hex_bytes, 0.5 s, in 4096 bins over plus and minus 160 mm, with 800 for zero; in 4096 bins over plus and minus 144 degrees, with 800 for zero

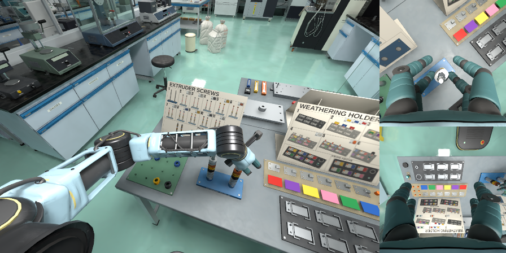R 501 255 72, 0 100 0, -95 0 32, 112, tips 19 -66 131, 19 66 131, -19 66 131, -19 -66 131. L 196 487 299, 45 85 28, 53 0 -85, 37, tips 19 26 131, 19 -27 131, -19 -23 134, -19 18 133. Base. Head 19 46. Camera 687, 0 72 70, 100 0 0

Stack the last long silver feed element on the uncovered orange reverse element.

8008008008008008000008008008008008008008008008008008008007A48088A3800800800AAE800800800800800800800800800800800800800800800800800
